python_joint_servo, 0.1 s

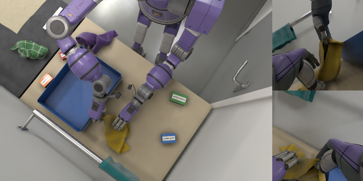R joints 100 33 -103 95 31 -57 100, 600 -74 119, 17 18 -97, 97 -17 14, 0, tips 13 45 122, 19 59 126, 3 58 126, -12 51 122. L joints 30 0 -21 81 -10 -9 20, 597 -1 44, 66 -28 -70, -69 14 -71, 49, tips 15 -15 125, 21 -79 125, 4 -79 125, -13 -80 122. Torso joints 481. Base. Camera 576 99 1302, -14 -5 -99, -36 93 0
right.servo_j([1.752, 0.579, -1.806, 1.660, 0.547, -0.999, 1.742])
right.gripper.move(0.000)
right.move_thumb(0.013, 0.045, 0.122)
right.move_index(0.019, 0.059, 0.126)
right.move_middle(0.003, 0.058, 0.126)
right.move_ring(-0.012, 0.051, 0.122)
left.servo_j([0.524, -0.003, -0.360, 1.411, -0.178, -0.149, 0.343])
left.gripper.move(0.049)
left.move_thumb(0.015, -0.015, 0.125)
left.move_index(0.021, -0.079, 0.125)
left.move_middle(0.004, -0.079, 0.125)
left.move_ring(-0.013, -0.080, 0.122)
torso.move(0.481)
base.move(0.000, 0.000, 0.000)

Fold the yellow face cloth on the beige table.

right.move_thumb(0.019, 0.067, 0.111)
right.move_index(0.020, 0.039, 0.118)
right.move_middle(0.004, 0.048, 0.121)
left.servo_j([0.548, -0.013, -0.357, 1.378, -0.178, -0.142, 0.342])
